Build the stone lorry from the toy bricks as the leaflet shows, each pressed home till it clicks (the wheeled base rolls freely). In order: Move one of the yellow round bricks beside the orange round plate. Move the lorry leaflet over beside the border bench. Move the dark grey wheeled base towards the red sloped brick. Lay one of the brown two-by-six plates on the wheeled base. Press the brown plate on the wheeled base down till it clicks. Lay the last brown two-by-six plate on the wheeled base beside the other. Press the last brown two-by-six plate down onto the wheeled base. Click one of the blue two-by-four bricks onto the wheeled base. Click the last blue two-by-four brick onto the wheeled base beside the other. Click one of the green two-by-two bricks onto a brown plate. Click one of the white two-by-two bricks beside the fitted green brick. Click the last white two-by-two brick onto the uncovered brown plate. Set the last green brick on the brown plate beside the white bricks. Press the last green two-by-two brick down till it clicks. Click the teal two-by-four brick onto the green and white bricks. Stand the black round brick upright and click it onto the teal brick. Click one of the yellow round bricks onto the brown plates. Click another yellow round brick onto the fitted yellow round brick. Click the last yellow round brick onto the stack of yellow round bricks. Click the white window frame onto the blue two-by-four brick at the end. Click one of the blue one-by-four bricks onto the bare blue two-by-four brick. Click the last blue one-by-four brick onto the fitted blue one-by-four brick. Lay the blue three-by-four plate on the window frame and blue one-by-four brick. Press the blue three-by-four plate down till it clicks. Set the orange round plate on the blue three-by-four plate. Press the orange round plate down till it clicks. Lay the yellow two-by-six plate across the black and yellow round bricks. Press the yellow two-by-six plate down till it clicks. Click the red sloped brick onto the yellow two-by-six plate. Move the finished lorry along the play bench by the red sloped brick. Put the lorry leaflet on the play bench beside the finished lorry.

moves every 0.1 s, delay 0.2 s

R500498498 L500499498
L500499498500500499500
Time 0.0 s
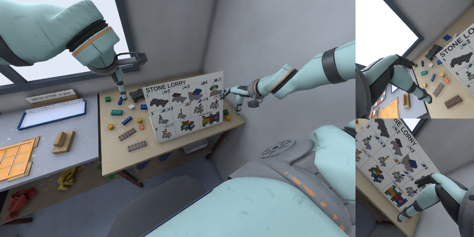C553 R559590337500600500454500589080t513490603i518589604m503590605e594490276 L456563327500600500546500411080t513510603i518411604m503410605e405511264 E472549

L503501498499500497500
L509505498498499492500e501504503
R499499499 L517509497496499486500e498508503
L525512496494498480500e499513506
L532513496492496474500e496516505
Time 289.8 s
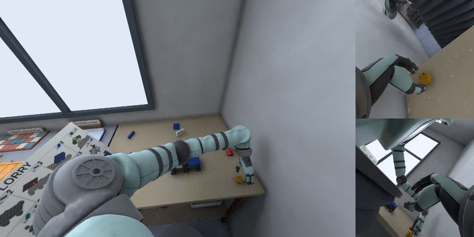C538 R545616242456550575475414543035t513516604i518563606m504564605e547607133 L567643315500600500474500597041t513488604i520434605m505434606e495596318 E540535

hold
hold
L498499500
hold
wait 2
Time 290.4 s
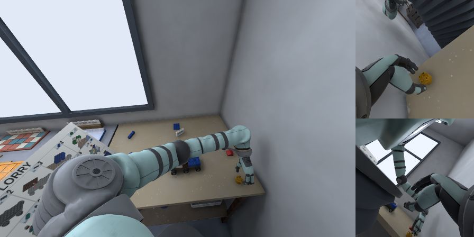C538 R545616242456550575475413543035t513516604i518563606m504564605e547607134 L567644316500600500474500597041t513488604i520434605m505434606e495596318 E540535

L498501500
L497505499
L496510498
L497513498
L498511499
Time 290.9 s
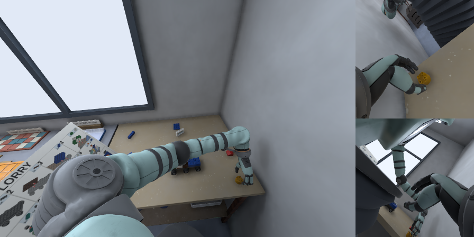C538 R545616242456550575475413543035t513516604i518563606m504564605e547607134 L566646315500600500474500597041t513488604i520434605m505434606e495596318 E540535

L499507500
L499503500
hold
hold
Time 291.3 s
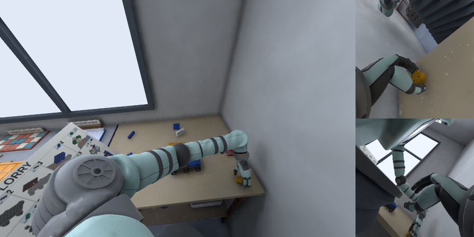C538 R545616242456550575475413543035t513516604i518563606m504564605e547607134 L566650315500600500474500597041t513488604i520434605m505434606e495598316 E540535

Lt500497500i500502500m500503499
Lt500495500i500505500m500505499
Lm500505500
Lt500496500i500504500m501504500
Lt500496500i500504500m501504500
Li500504500m500505500
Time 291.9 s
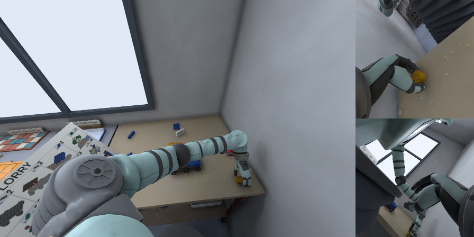C538 R545616242456550575475413543035t513516604i518563606m504564605e547607134 L566650315500600500474500597033t513484604i520437605m505438605e495598316 E540535

Lt500496500i500504500
Lt500501500i500504500m500499500
Lt500497499i500501500m500501499
Lt500492499i500502500m500504499
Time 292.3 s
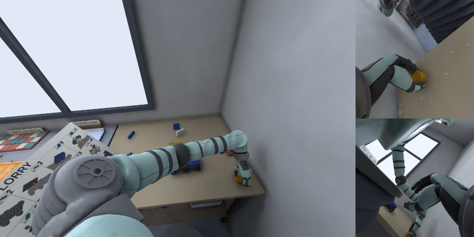C538 R545616242456550575475413543035t513516604i518563606m504564605e547607134 L566650315500600500474500597028t513482605i520441605m505442605e495598316 E540535

Lt501488498i499503499m500505499
Lt501491498i499503499m500504499
Lt501491498i499504499m500505498
Li500505499m500506498
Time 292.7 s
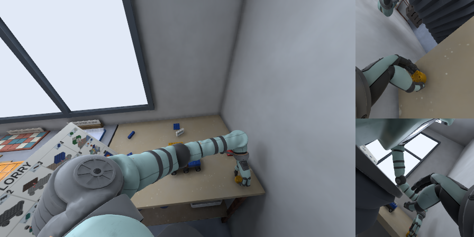C538 R545616242456550575475413543035t513516604i518563606m504564605e547607134 L566650315500600500474500597026t513481604i520442605m505442605e495598316 E540535

hold
Lt500490498
hold
L499498499
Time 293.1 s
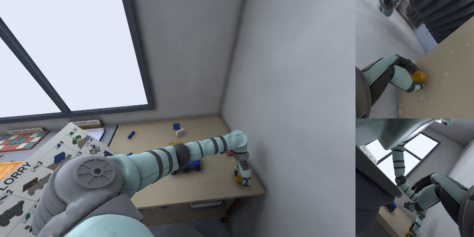C538 R545616242456550575475413543035t513516604i518563606m504564605e547607134 L566650315500600500474500597026t513481604i520442605m506442605e495598316 E540535

L499493499
L497487500t501489498
L489481504500501500500i499505499
L478478507
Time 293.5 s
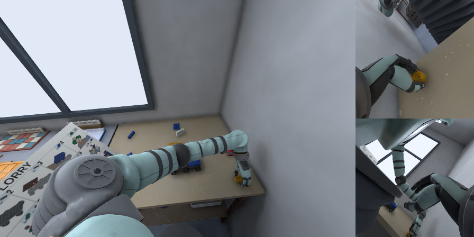C538 R545616242456550575475413543035t513516604i518563606m504564605e547607134 L566649315500600500474500597026t513481604i520442605m506442605e494598317 E540535

L467480511499502500500t501488497i499506499m499507498
L458483514499502500500
L454485515500502500500
L453486516500503500500
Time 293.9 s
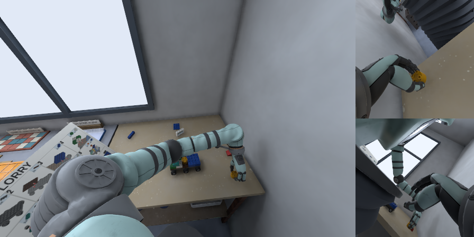C538 R545616242456550575475413543035t513516604i518563606m504564605e547607134 L557641318500600500476500597026t513480604i520442605m505442605e485598323 E540535

L453487516499503501500
L453488516499503501500
L453491516499503501500e460494507
L452493516499503501500e461494505
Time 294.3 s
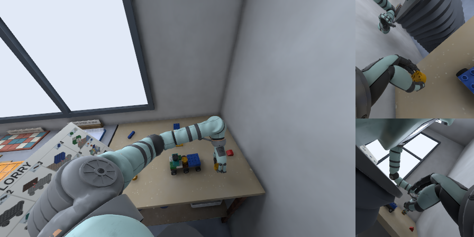C538 R545616242456550575475413543035t513516604i518563606m504564605e547607133 L537635325500600501480499598025t513480604i520442605m505442605e466597330 E540535

L452494516499503501500e461491504
L453495516500503500500
L457496515
L463497512500502501500
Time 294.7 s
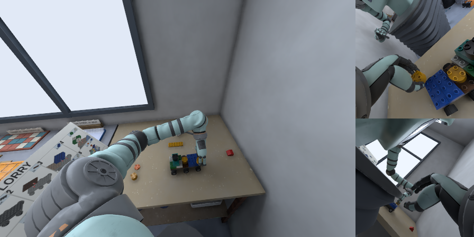C539 R545616242456550575475414543035t513516604i518563606m504564605e547607133 L517632332500600500484500599025t513480604i520442605m505442605e449594332 E540535

L476501507
L489505503
L496504501
hold
